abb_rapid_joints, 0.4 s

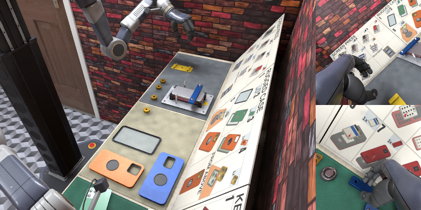R joints 48 43 -43 57 37 -55 -16, 608 -410 17, 0 0 -100, 100 0 0, 17, tips 15 28 125, 24 60 125, 7 60 126, -10 40 63, -21 39 57. L joints 42 22 24 96 53 -98 -65, 428 445 153, 40 -12 -91, -87 25 -42, 37, tips 15 -21 125, 24 -73 125, 6 -73 126, -10 -40 66, -21 -39 60. Torso joints 608. Base. Camera 755 -508 635, -34 67 -66, 90 42 -3
T_ROB_R: MoveAbsJ [48.5,42.9,-43.0,57.5,37.4,-55.3,-16.0], vmax, fine, tool0;
T_ROB_R: g_MoveTo 17.4;
T_ROB_R: Set_thumb [14.8,27.9,124.6];
T_ROB_R: Set_index [24.0,60.2,125.2];
T_ROB_R: Set_middle [6.9,60.4,125.6];
T_ROB_R: Set_ring [-9.6,39.8,63.1];
T_ROB_R: Set_little [-20.8,39.3,57.0];
T_ROB_L: MoveAbsJ [41.8,22.0,24.2,96.2,52.7,-97.9,-64.6], vmax, fine, tool0;
T_ROB_L: g_MoveTo 37.2;
T_ROB_L: Set_thumb [14.9,-20.6,124.5];
T_ROB_L: Set_index [24.0,-72.9,125.2];
T_ROB_L: Set_middle [6.1,-72.7,125.7];
T_ROB_L: Set_ring [-9.7,-40.4,65.8];
T_ROB_L: Set_little [-21.5,-39.0,59.8];
Set_torso [608.3];
Set_base [0.0,0.0,0.0];

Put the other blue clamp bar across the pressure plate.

T_ROB_R: MoveAbsJ [49.0,44.4,-42.4,61.0,37.0,-59.7,-14.2], vmax, fine, tool0;
T_ROB_R: g_MoveTo 2.4;
T_ROB_R: Set_thumb [15.7,41.5,121.1];
T_ROB_R: Set_index [22.9,54.2,123.4];
T_ROB_R: Set_middle [5.9,53.4,122.6];
T_ROB_R: Set_ring [-9.6,39.8,59.1];
T_ROB_R: Set_little [-20.6,39.3,54.1];
T_ROB_L: Set_thumb [14.8,-20.7,124.5];
T_ROB_L: Set_index [24.0,-73.0,125.2];
T_ROB_L: Set_middle [6.0,-72.5,125.6];
T_ROB_L: Set_ring [-9.7,-40.4,65.9];
T_ROB_L: Set_little [-21.3,-39.1,59.8];
